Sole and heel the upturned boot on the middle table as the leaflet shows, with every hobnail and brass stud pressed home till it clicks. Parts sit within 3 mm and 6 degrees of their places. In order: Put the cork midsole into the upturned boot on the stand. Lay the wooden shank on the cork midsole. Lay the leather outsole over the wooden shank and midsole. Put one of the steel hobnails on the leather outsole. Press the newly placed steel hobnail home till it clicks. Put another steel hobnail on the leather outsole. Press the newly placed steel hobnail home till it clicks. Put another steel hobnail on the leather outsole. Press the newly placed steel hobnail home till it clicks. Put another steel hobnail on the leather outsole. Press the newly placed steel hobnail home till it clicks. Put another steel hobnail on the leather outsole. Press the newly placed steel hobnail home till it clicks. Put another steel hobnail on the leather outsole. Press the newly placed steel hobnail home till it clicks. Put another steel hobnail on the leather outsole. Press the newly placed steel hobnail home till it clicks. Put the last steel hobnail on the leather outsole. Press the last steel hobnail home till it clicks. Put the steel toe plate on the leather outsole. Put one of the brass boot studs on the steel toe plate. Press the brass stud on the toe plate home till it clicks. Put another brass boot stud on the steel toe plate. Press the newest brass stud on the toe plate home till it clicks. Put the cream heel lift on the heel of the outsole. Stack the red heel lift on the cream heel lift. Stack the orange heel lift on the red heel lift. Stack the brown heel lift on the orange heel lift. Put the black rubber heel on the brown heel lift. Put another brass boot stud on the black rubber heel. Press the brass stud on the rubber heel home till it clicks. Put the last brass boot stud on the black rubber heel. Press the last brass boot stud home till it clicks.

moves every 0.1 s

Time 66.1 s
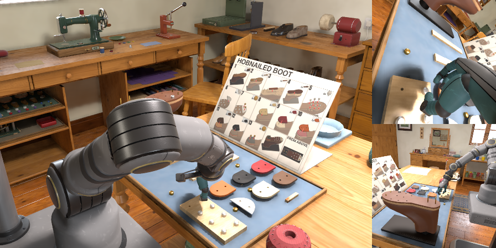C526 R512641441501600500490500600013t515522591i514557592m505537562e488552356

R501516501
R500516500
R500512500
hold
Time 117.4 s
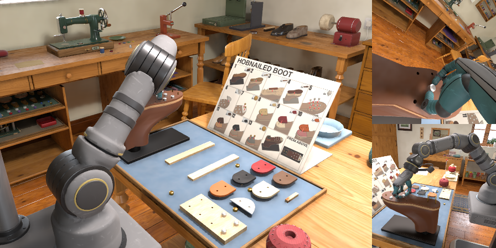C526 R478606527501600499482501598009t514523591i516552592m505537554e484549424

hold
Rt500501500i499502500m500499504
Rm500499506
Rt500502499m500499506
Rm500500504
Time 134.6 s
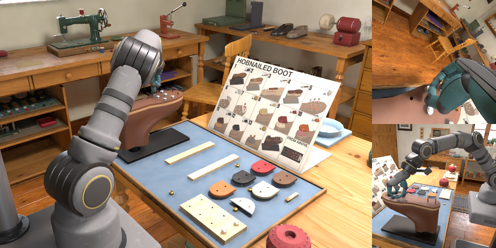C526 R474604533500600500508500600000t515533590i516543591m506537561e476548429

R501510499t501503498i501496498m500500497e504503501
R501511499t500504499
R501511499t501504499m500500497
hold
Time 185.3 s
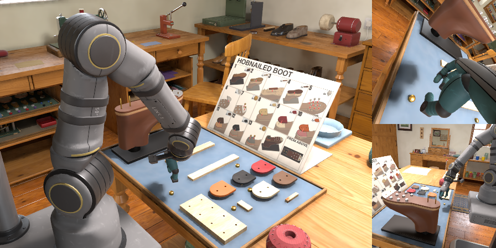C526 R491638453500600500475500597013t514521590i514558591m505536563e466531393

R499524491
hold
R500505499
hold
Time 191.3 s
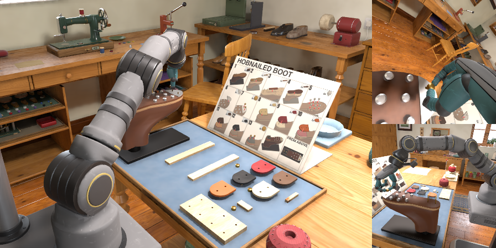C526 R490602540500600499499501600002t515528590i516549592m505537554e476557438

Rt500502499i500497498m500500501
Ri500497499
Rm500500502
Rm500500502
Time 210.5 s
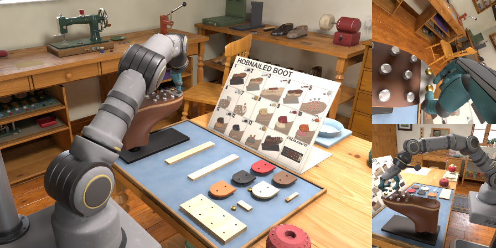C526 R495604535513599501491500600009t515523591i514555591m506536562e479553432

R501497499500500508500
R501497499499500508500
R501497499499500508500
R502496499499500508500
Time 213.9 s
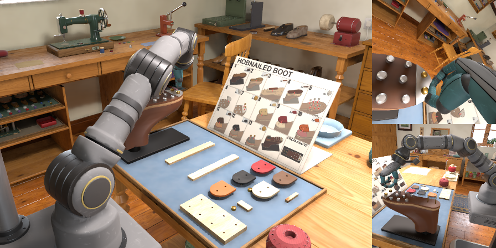C526 R495599535500600501491499600000t515534590i517542591m506537554e482555433

hold
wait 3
Rt500502499i500498499
hold
Rt500498503i499503504m500499504
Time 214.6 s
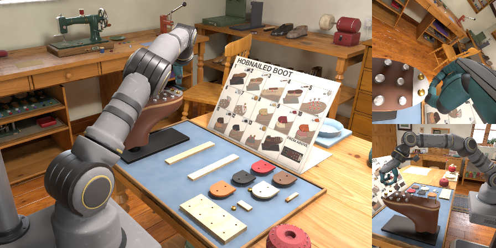C526 R495597535500600501491499600000t514534590i516542591m506537554e481555433

Rt500489510i498518513m499499518
Rt495470514i499535515m498518542
Rt500462510i501542507m498547545
Rt499469504i501529500m498547532
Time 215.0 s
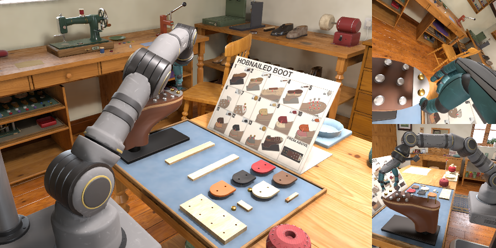C526 R495597535500600501491499600041t512509605i515575607m504550595e481555433

Rt501481499i503514497m500534511
Ri502505499m500515500
Rt500496499m500509500
Rm500506500
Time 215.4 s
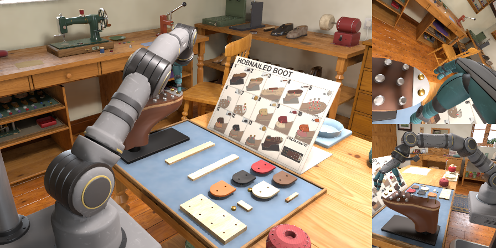C526 R495597535500600501491499600080t513491604i517589604m503586605e481555433

hold
R502499497500501500500t500502501i500498501m500497500
R508499488500504500500t500504501i500495501
R517498477500507500500t500505501m500496500
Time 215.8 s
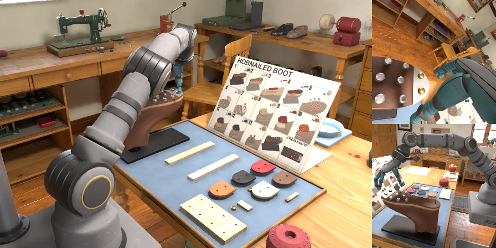C526 R496597534500600501493499600080t513492604i517585605m503586606e481554432

R528497462500512500500i500499500m500500499
R537497449500516500500t500507502i500498501m500498500
R542500441499519500500t500500501i500499500m500501500
R544505437499520501500t500502501i500496501m500498501
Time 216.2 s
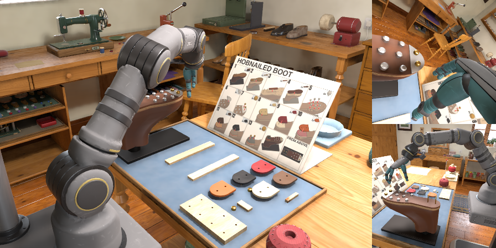C526 R506597519501600501509499600075t513497605i517583606m503585605e481545421

R544512437499520501500t500497499i500500499m500499500
R544519438499520501500t500501500i501500500
R543526440499520500500t500505501i500498501m500498500
R542530441499519500500t500499500i500501500m500500499
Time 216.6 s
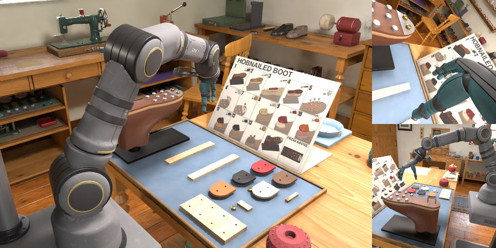C526 R519602501500600500529500596072t513498606i518582606m503583606e479538409

R541533441499519500500
R541533442500519500500m500501500
R541533442500519500500
R541534442500519500500
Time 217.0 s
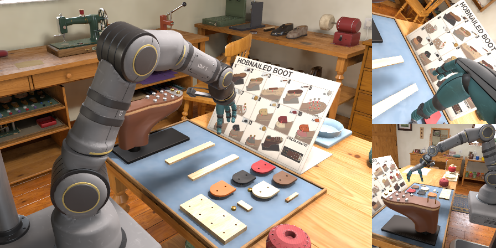C526 R532612484500600500548500588076t513495605i518584606m503584605e477536403

R541534442499519500500
R541534442499519500500
R540534442500519500500
R540534443500518500500
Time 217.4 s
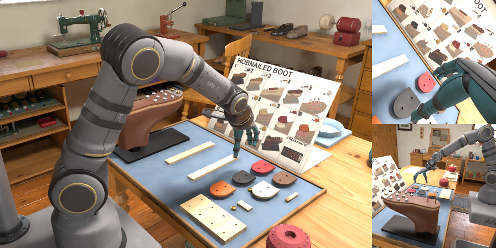C526 R544623467500600500564500577076t513495605i518584606m503584605e479536399

R538535446500517499500
R534536452499515500500
R525536464499511499500
R515533477499507500500
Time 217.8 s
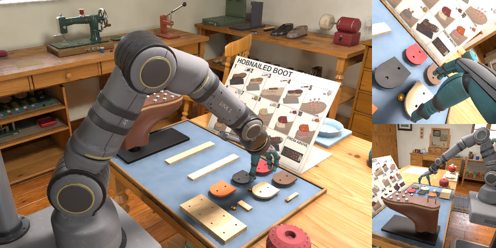C526 R554634453500600500575500566076t513495605i518584606m503584605e485539397

R507524489
R503514495500502500500
hold
hold
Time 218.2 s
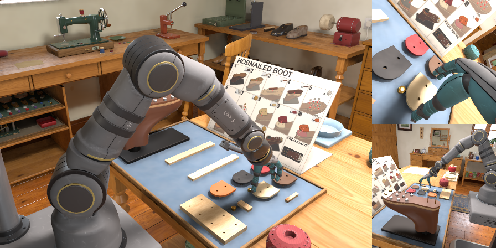C526 R555638451500600500576500564076t513495605i518584606m503584605e488541398

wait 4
R500500501
hold
hold
hold
R500506500
R500512500
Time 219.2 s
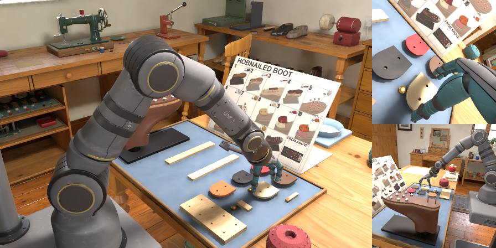C526 R555639451500600500577500564076t513495605i518584606m503584605e488541398

R500516500
R501515500
R501511500
hold
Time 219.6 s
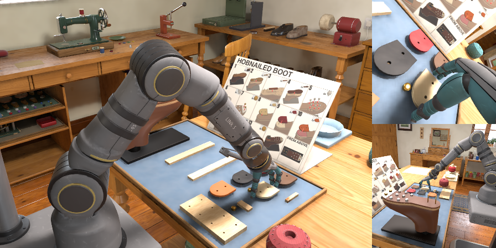C526 R555644451500600500577500564076t513495605i518584606m503584605e491543399

hold
Rt500501500i500498500m500497500
R500500500t500504500i500496500m500495500
Ri500496500
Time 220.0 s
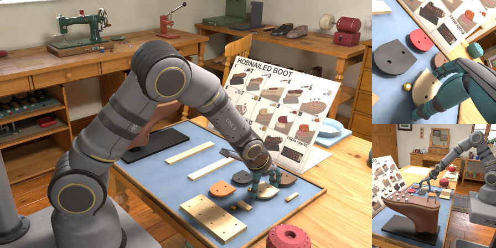C526 R555644451500600500577500564071t513497605i517581606m503581605e491543399

Ri500496500m500495500
Rt500503500i500496500m500495500
Ri500496500m500495500
Rt500498500i500496500m500500499
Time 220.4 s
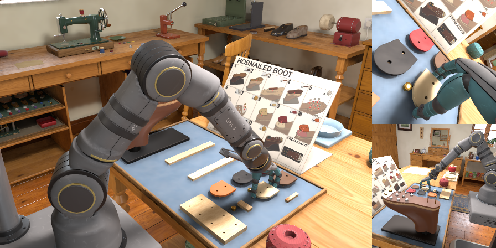C526 R555644451500600500577500564065t513499605i517577605m503577605e491543399

Rt500503500i500499500m500499500
Rt500511501i500496501m500498500
Rt500519501i500492501m500495500
Ri500490501m500494500
Ri500490500m500493500
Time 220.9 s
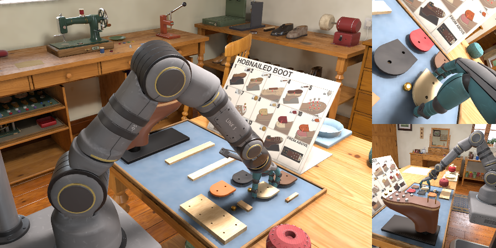C526 R555644451500600500577500564063t513501605i518576606m503577605e491543399

hold
hold
R500496500
R500490500
R498480500
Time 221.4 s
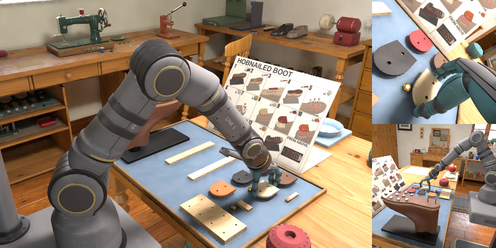C526 R555643451500600500577500564063t513501605i518576606m503577605e491543399

R495471502
R483465509
R470463517
R456463525
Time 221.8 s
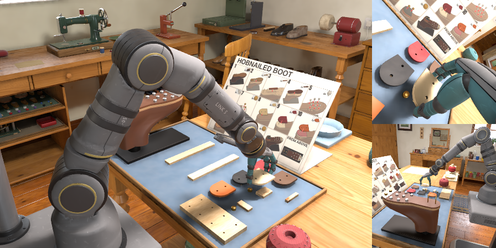C526 R550633454500600500576500564063t513501605i518576606m503577605e484538399

R448464529
R444464531
R443464531
R443464531
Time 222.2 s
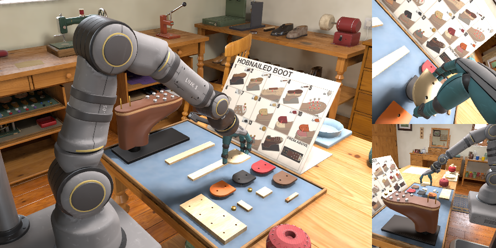C526 R533622463500600500576500564063t513501605i518576606m503576605e468532401

R443464531
R443464531
R443464531t502516500
R443464532
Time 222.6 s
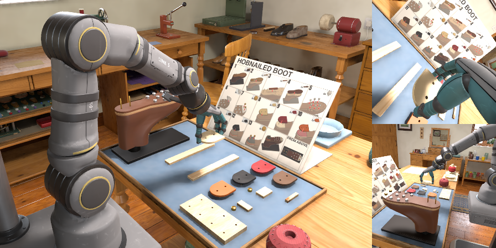C526 R516611472500600500576500565063t513501605i518576606m503576605e457530397

R443464532
R442465532
R442464532
R442465532
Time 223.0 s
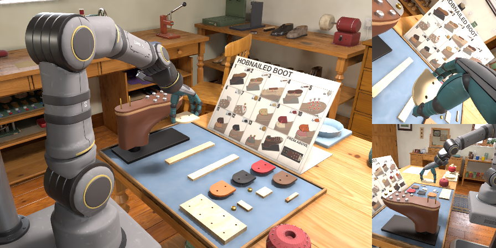C526 R498600482500600500577500564063t514501605i518576606m503576605e452529394

R442466532t499515500
R441470532
R439476533
R437484534
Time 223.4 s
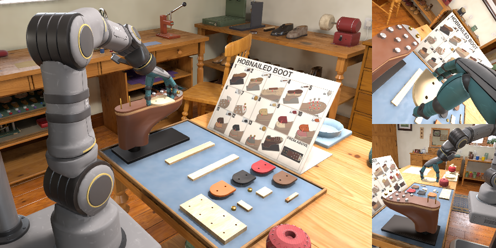C526 R480592492500600500577500564063t513501605i518576606m503576605e451529396

R436491535
R436497535
R439501533
R450505526e508509533
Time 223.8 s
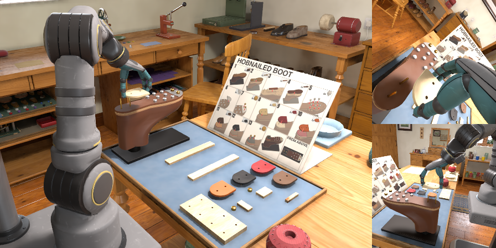C526 R460590502500600499577500564063t513501605i518576606m503576605e454531405

R464509519
R480508511
hold
hold
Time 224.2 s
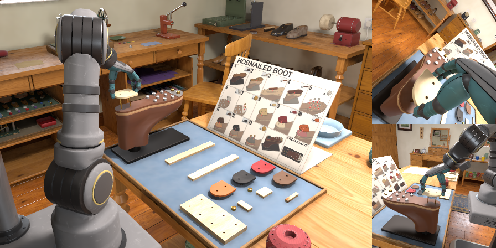C526 R453593506500600500577500564063t513501605i518576606m503576605e455533412

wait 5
R502499499
hold
hold
R502499499
hold
hold
R501501500500500499500
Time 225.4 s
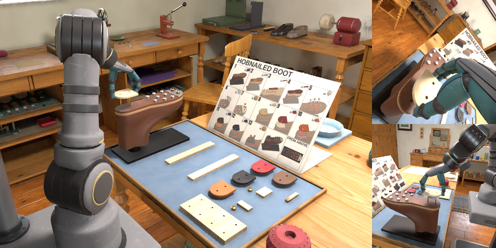C526 R453593506500600500577500564063t513501605i518576606m503576605e455533412

R501503501499500499500
R500505501
R501507501499501499500
R501509500499501499500
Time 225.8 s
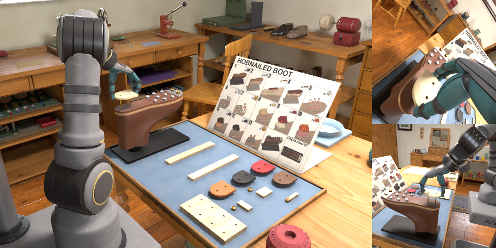C526 R453594506501600499577500564063t513501605i518576606m503576605e455533413

R501512500
R501517500
R501520500
R501519499
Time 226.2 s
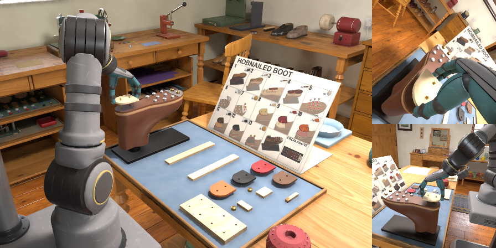C526 R453599506502600498577500564063t513501605i518576606m503576605e456534415

R501515499t500512500i499493500m500495499
R501510499t500504500i500498500m500498500
Rt500499500i500501500m500501500
Rt500499500i500502500m500502500
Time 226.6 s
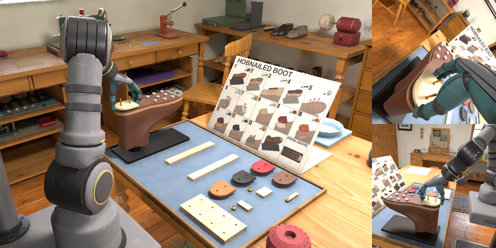C526 R453603506502600498577500564065t513499605i517577606m503577605e456534416

Rt500499500i500502500m500502500
Rt500498500i500502500m500503500
Rt500497500i500503500m500504500
Rm500505500
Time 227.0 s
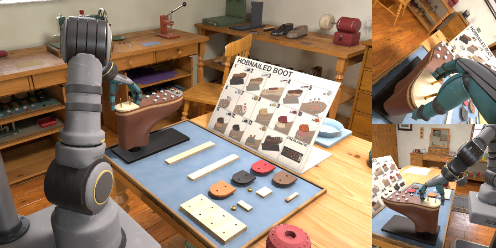C526 R453603506502600498577500564070t513497604i517579606m503579605e456534416

Rt500500501
Rm500503500
hold
hold
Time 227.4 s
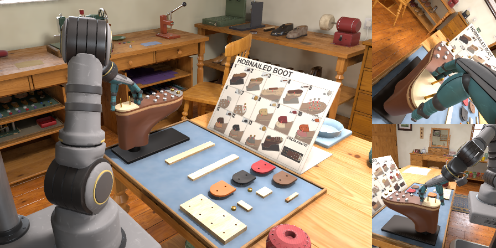C526 R453603506502600498577500564073t513497605i518581606m503583605e456534416

hold
R501488500m500500501
R502477499t500499499i500502500m500501500
R509468497m501500500
R520467494m500500499
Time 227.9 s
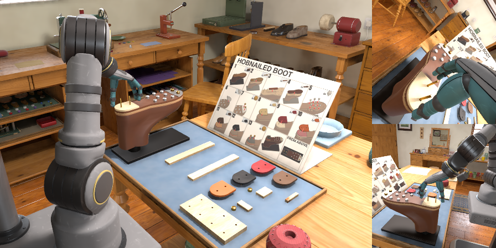C526 R454598506502600498577500564074t513497605i518583606m503584605e455534414

R539474490
R556484486501500501500
R568492483
R574496482
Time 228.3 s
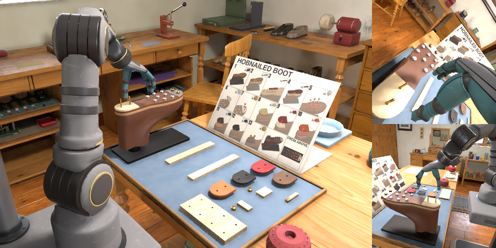C526 R467592503501600499577500564075t513496604i518583606m503584605e456532408

R576500481501500501500
R576504481
R575512481
R573520481
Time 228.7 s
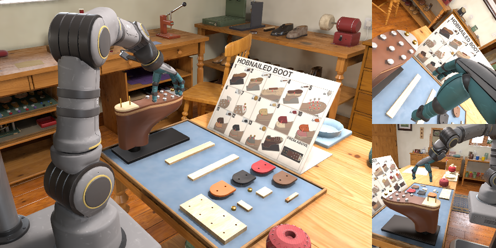C526 R489593498500600499577500564075t513496604i518583606m503584605e457531403

R570528482
R568534482
R566538483
R566539483
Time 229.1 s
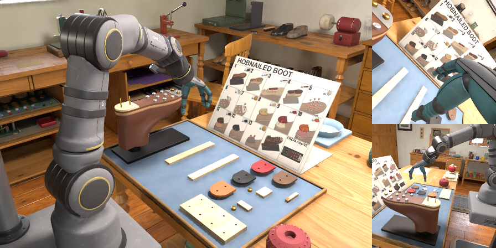C526 R510602493500600499577500564075t513496604i518583606m503584605e463532405

R565540483
R566540482
R565540482
R566539482
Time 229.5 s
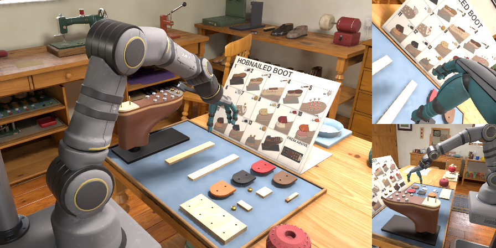C526 R530614488500600499577500564075t513496604i518583606m503584605e473536409

R565539483
R564540483
R560541484
R553541486
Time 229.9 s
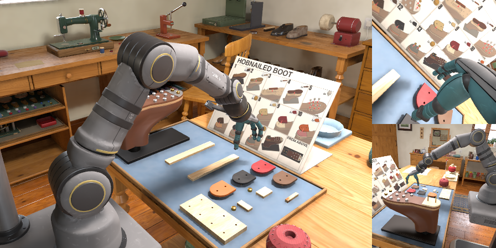C526 R549626483500600499577501564075t513496604i518583606m503584605e486543412

R539539490
R524534494501499499500
R512524496
hold
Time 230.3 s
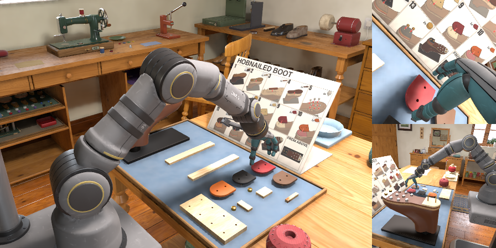C526 R559637481500600500577500564075t513496604i518583606m503584605e494550413

R502505499500500500500
hold
hold
hold
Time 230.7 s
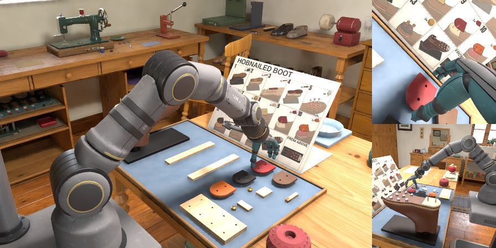C526 R559638481500600500577500564075t513496604i518583606m503584605e495551413

hold
hold
R499500500
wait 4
R500506500
R500512500
R500516500
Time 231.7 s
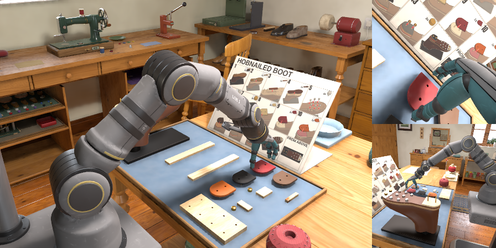C526 R559640481500600500577500564075t513496604i518583606m503584605e495551414

R501515499
R501511499
hold
hold
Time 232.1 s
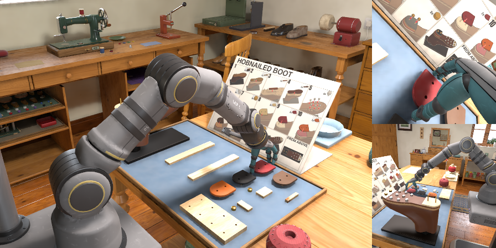C526 R559644481500600500577500564075t513496604i518583606m503584605e495553415

Rt500504500i500498500m500496500
Rt500506500i500496500m500494500
Ri500496500m500494501
Rt499505500i500496500m500494501
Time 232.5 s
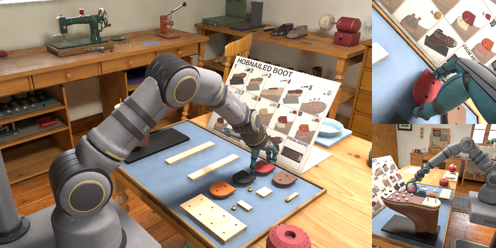C526 R559644481500600500577500564066t513501604i517579606m503579605e495553415

Rt499506500i500496500m500495500
Rt499501500i500496500m500500499
Rt500504501i500499500m500499500
Rt501511500i500496500m500497500
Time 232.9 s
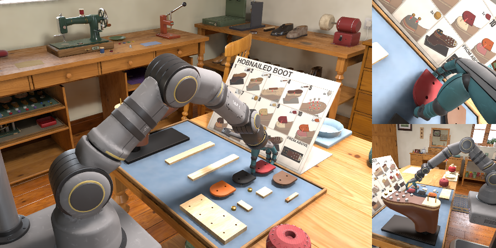C526 R559644481500600500577500564064t512501604i517577605m503578605e495553415

Rt501519500i500492501m500494500
Rt501519500i500490501
Rt501518499i500489500m500492499
Rm500492500
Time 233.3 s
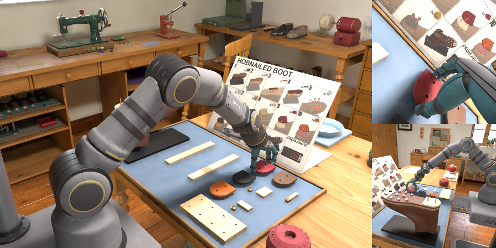C526 R559644481500600500577500564061t513503605i518577606m503578605e495553415

hold
hold
hold
R500496500
